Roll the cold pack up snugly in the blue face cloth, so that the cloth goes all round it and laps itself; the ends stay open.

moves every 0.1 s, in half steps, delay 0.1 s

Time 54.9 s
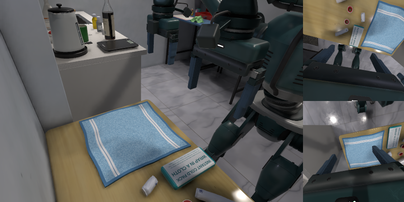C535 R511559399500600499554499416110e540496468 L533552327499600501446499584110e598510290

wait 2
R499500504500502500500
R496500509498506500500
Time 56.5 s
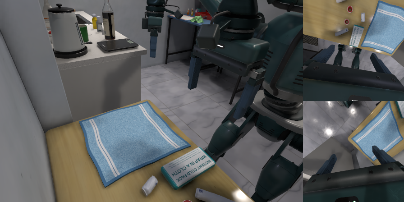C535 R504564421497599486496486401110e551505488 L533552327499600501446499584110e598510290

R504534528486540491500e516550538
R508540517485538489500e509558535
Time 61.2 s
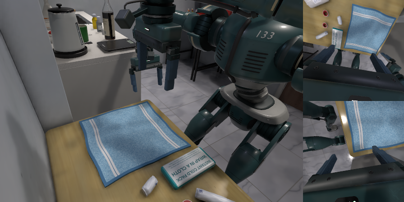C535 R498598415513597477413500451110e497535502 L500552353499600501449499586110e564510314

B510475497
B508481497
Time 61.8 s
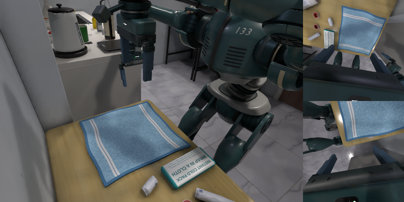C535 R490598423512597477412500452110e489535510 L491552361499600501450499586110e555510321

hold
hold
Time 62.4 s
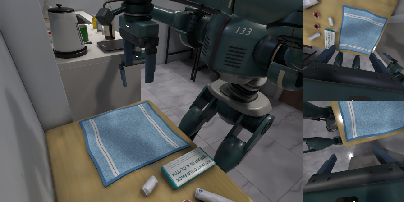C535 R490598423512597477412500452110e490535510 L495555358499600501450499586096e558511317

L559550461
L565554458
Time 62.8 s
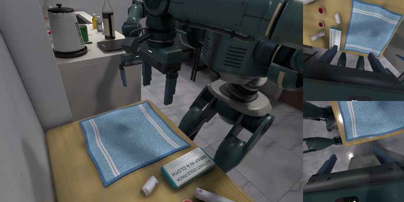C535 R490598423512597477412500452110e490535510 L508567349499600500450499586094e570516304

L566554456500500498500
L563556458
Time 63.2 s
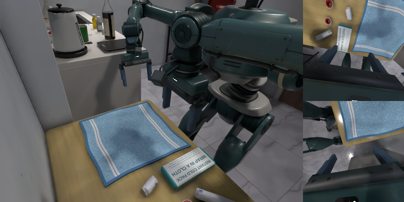C535 R490598423512597477412500452110e490535510 L522579339499600500450500586094e583523295

L550574467
L539580473e537534482
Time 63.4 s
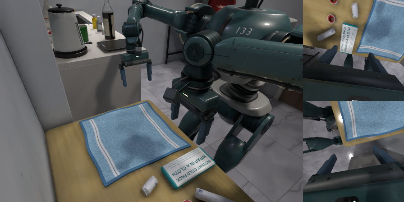C535 R490598423512597477412500452110e490535510 L527588335499600500450500586094e589527292

L529580482
L516570490
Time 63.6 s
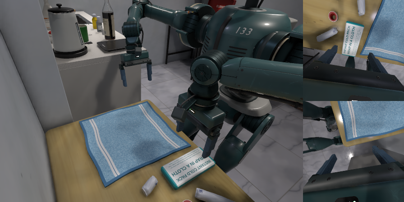C535 R490598423512597477412500452110e490535510 L531597333500600500450500586094e592531290

L507554496
L502532500
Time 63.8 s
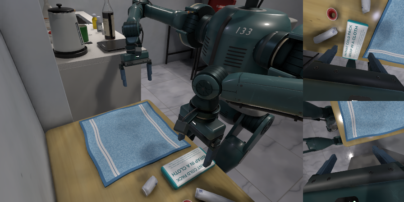C535 R490598423512597477412500452110e490535510 L531602333500600500450500586094e592532290

L500510500
L500500500
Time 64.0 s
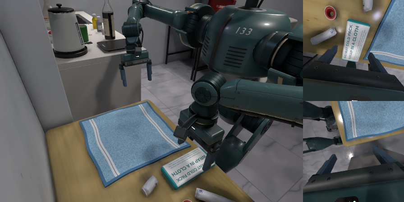C535 R490598423512597477412500452110e490535510 L532604333500600500450500586094e592534290

hold
L500502500
L498518498
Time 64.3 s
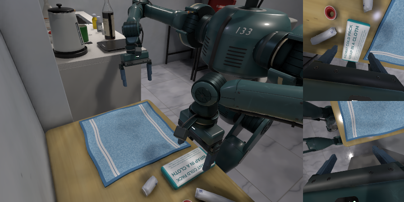C535 R490598423512597477412500452110e490535510 L532604333500600500450500586094e592534289

L495536497
L495546497500500498500
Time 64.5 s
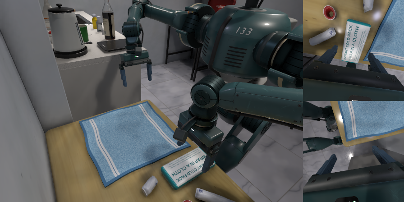C535 R490598423512597477412500452110e490535510 L531607332500600500449500586094e592535289

L498548498
L498540500
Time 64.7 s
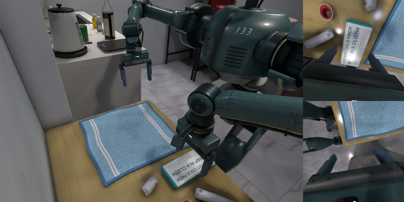C535 R490598423512597477412500452110e490535510 L531613332501600500449501586094e589539290

L500530500e492506502
L502516500
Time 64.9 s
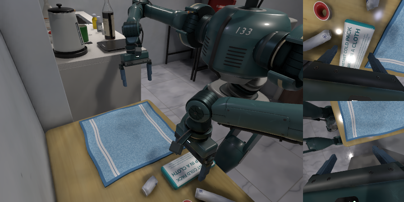C535 R490598423512597477412500452110e490535510 L531617332501600500449501586094e589540290

L500504500
hold
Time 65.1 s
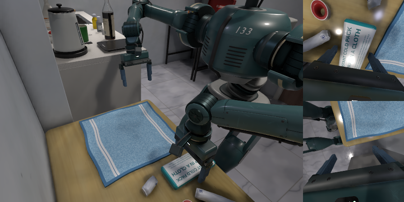C535 R490598423512597477412500452110e490534509 L531618332501600500449501586094e588539290

L500500500502500500477
hold
L500500500500500500500
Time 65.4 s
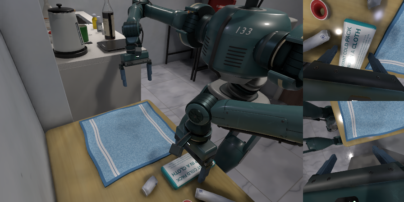C535 R490598423512597477412500452110e490534509 L531618332501600500449500586091e589540290

hold
hold
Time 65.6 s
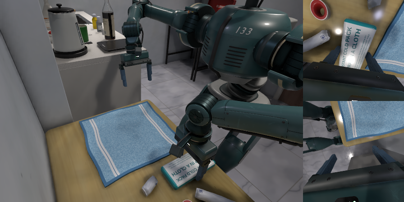C535 R490598423512597477412500452110e490534509 L531618332501600500449500586076e589540290

hold
L500500500500500500494
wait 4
R500500500500500500460 L498474500500496500500
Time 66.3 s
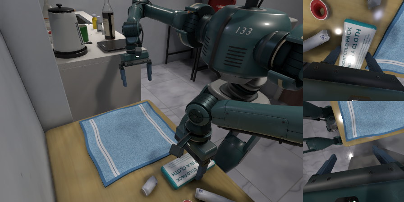C535 R490598423512597477412500452110e490534509 L531618332501600500450500586076e589540290

R500500500500500500460 L495446503500490500500
R500500500500500500460 L481438516498472500500
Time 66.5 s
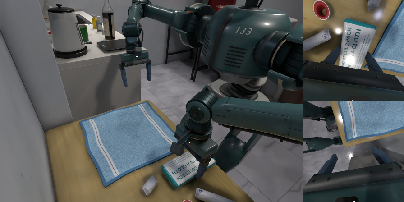C535 R490598423512597477412500452096e490534509 L530612332501600501447500585076e589537290

R500500500500500500460 L467444527498456500500
R500500500500500500460 L451464539500448500500
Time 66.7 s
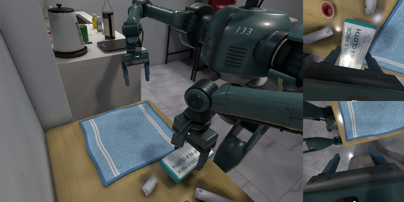C535 R490598423512597477412500452078e489534509 L527606335500600500434500575076e586535291

R500500500500500500460 L442482547500446500500
R500500500500500500460 L441496549500446500500e429488533
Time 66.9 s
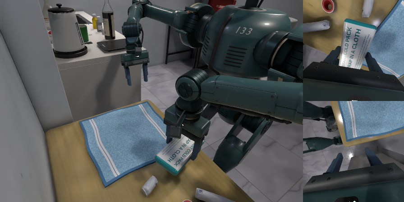C535 R490598423512597477412500452064e489534509 L523604339501600500423500564076e582534292

R500500500500500500466 L441498549498446502500
L441498549498446502500
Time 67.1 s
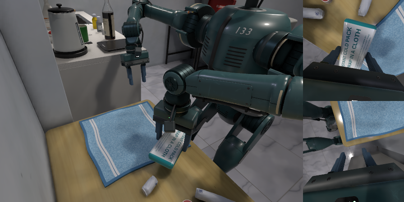C535 R490598423512597477412500452042e489535509 L515604346501600500409501542076e571532298

L439498549500448502500
L439500549500448502500
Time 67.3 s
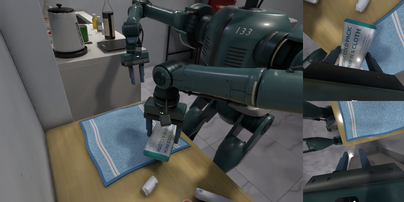C535 R490598423512597477412500452028e489535509 L510604350500600500404500528076e567532300

L441500549500446502500
L441498549498446500500
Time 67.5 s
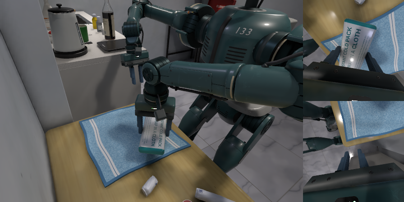C535 R490598423512597477412500452026e489535509 L501604357500600500400500503076e557533308

L441500549498446500500
L442508547500448502500
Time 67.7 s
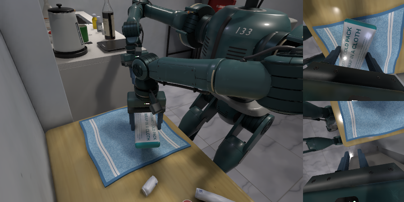C535 R490598423512597477412500452026e489535509 L495604362501600499401501483076e551534314

L450518543500452502500
R500500500 L463528530500460502500
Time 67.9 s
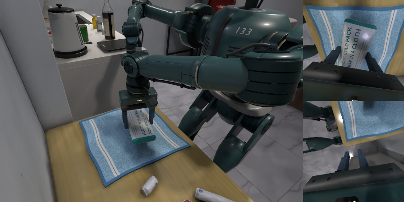C535 R490598423512597477412500452026e489535509 L491605366500600500405500469076e548534317

L479534517498472502500e482512524
L493524506500486502500e490506512
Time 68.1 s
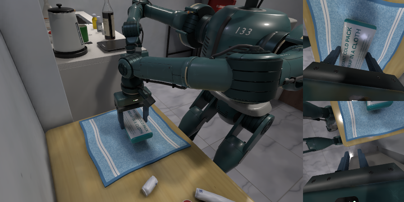C535 R490598423512597477412500452026e489535509 L487609369500600500410500456076e545536322

L498508500500496500500
hold
